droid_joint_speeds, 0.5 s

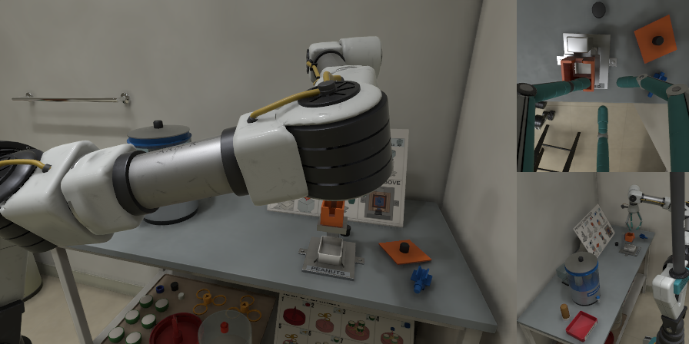R joints 134 68 -109 97 102 -101 132, 580 -481 187, 1 -2 -100, -24 -97 2, 44, tips 0 -27 199, 25 14 199, -25 14 199. Torso joints 213. Base. Camera -64 -648 480, 79 51 -35, 54 -84 -3

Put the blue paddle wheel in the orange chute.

[-0.09, 0.04, -0.23, -0.11, -0.40, 0.14, -0.42, 0.91, 0.000, 0.021, -0.002, -0.020, -0.011, -0.002, 0.020, -0.011, -0.002, -0.004, 0.000, 0.000, 0.000]
